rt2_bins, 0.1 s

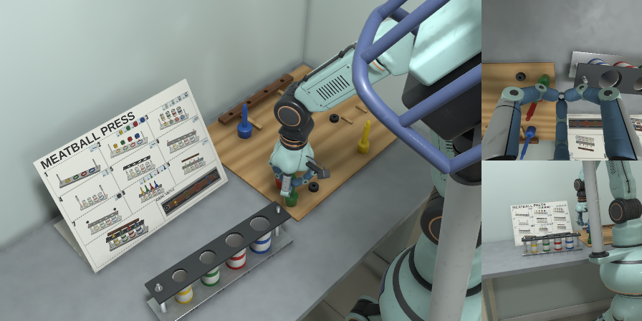R 321 22 146, 0 -1 -100, 68 74 0, 10, tips 0 -13 132, 11 6 132, -11 6 132. Base. Camera -61 787 1128, 39 -57 -73, -83 -56 0

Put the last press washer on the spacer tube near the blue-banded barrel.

0 129 138 126 128 128 129 255 128 128 128 128 128 128 128 128 128 128 128 128
